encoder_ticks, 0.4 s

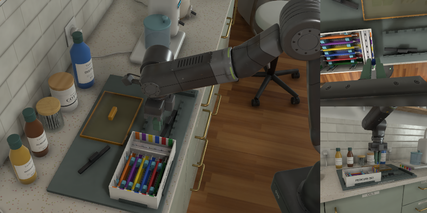R joints 21 33 80 0 67 6, 510 -241 120, 0 0 -100, -45 -90 0, 10. Torso joints 441. Base. Camera 664 570 1007, -14 -70 -70, -98 19 0
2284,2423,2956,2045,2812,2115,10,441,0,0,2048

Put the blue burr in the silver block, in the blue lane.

2266,2430,2954,2048,2805,2131,0,441,0,0,2048
